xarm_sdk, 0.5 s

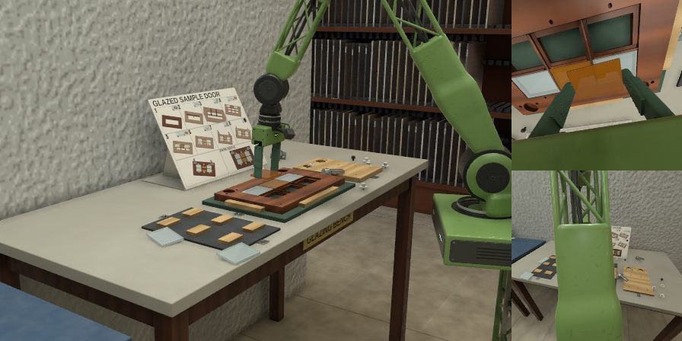R 662 -22 66, 6 0 -100, 35 94 2, 82. Base. Camera 364 1616 497, 19 -95 -25, -98 -20 0
arm.set_servo_cartesian([662.1, -21.9, 65.8, 179.0, 3.0, 159.3])
arm.set_gripper_position(671)
base.move(0.0, 0.0, 0.0)

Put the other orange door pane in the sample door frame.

arm.set_servo_cartesian([594.1, -41.9, 42.8, 180.0, 0.4, 156.7])
arm.set_gripper_position(622)
base.move(-0.1, -0.2, 0.0)
